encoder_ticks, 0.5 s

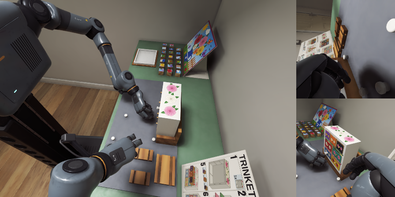R joints 94 97 -126 120 -31 18 142, 454 -178 239, -20 37 -91, 88 48 1, 74, tips 17 1 124, 28 92 125, 6 92 125, -13 40 66. L joints 32 56 -75 102 -15 -17 15, 548 84 67, 71 5 -70, -7 100 0, 32, tips 17 -23 124, 26 -71 125, 6 -71 125, -13 -40 67. Torso joints 747. Base. Camera 547 -357 719, -1 64 -77, 100 4 2
3113,3151,616,3414,1692,2251,3667,74,17,1,124,28,92,125,6,92,125,-13,40,66,2412,2681,1189,3212,1878,1860,2221,32,17,-23,124,26,-71,125,6,-71,125,-13,-40,67,747,0,0,2048

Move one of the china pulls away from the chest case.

3113,3151,616,3414,1692,2251,3668,74,17,2,124,28,93,125,6,92,125,-13,40,66,2370,2614,1225,3113,1842,1905,2208,32,17,-23,124,25,-71,125,6,-72,125,-13,-40,67,747,0,0,2048
